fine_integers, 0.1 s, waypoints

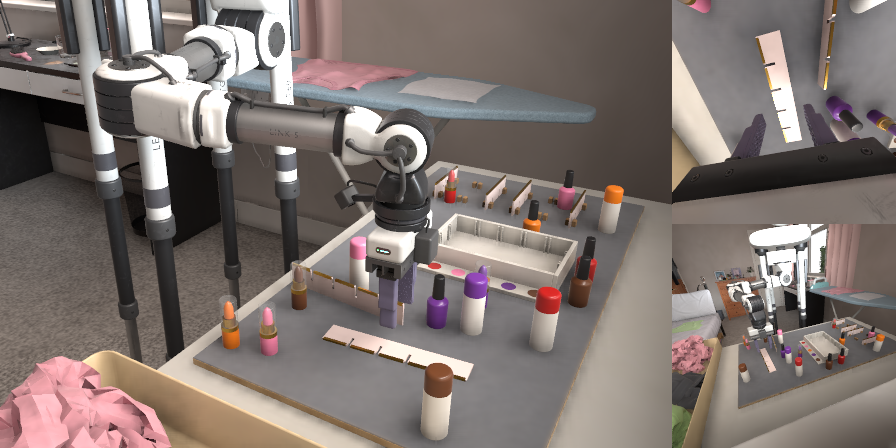R 739 -119 86, 1 0 -100, -40 92 0, 54. Base. Camera 1224 -638 540, -69 59 -43, 65 76 0
73918,-11913,8639,-6377,30668,-23,5400,0,0,0

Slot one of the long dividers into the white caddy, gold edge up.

73919,-11915,7939,-6513,30642,5,5400,26,55,0
